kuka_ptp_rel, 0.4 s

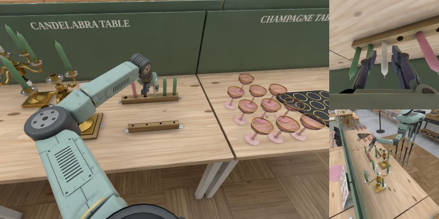R joints -29 91 87 87 103 64 154, 887 -211 855, 44 -29 -85, 56 83 1, 40. Torso joints 621. Base. Camera 232 -30 1353, 67 -26 -70, -36 -93 0

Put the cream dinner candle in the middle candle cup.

PTP_REL {A1 1.11, A2 -0.34, A3 0.29, A4 -1.75, A5 0.08, A6 -0.42, A7 0.63}
